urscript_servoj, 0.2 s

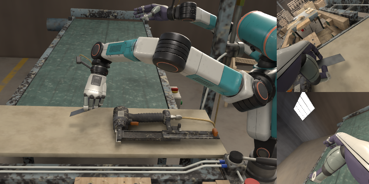R joints 116 13 -72 94 -146 72 -37, 653 148 359, 53 80 -28, 84 -54 7, 93, tips 15 -10 122, 21 103 119, 4 105 123, -13 105 119, -28 101 98. L joints -28 132 19 80 -84 95 -35, 526 557 80, 12 14 -98, 68 -73 -2, 7, tips 18 -28 104, 18 -66 105, 7 -33 76, -8 -30 69, -17 -30 61. Torso joints 214. Camera -176 1099 618, 57 -68 -46, -74 -67 6
servoj([2.0221, 0.2325, -1.2645, 1.6436, -2.5424, 1.2646, -0.6484]) # right
rq_move(0) # right
set_thumb([0.015, -0.010, 0.122]) # right
set_index([0.021, 0.103, 0.119]) # right
set_middle([0.004, 0.105, 0.123]) # right
set_ring([-0.013, 0.105, 0.119]) # right
set_little([-0.028, 0.101, 0.098]) # right
servoj([-0.4931, 2.3063, 0.3247, 1.3914, -1.4623, 1.6500, -0.6039]) # left
rq_move(237) # left
set_thumb([0.018, -0.028, 0.104]) # left
set_index([0.018, -0.066, 0.105]) # left
set_middle([0.007, -0.033, 0.076]) # left
set_ring([-0.008, -0.030, 0.069]) # left
set_little([-0.017, -0.030, 0.061]) # left
set_torso([0.214])

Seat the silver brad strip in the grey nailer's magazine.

servoj([2.0198, 0.2313, -1.2664, 1.6423, -2.5448, 1.2633, -0.6472]) # right
servoj([-0.3209, 2.2447, 0.2367, 1.6331, -1.4628, 1.6927, -0.4814]) # left
rq_move(255) # left
set_thumb([0.018, -0.031, 0.102]) # left
set_index([0.019, -0.060, 0.103]) # left
set_middle([0.007, -0.033, 0.073]) # left
set_ring([-0.008, -0.030, 0.065]) # left
set_little([-0.016, -0.031, 0.060]) # left
set_torso([0.215])
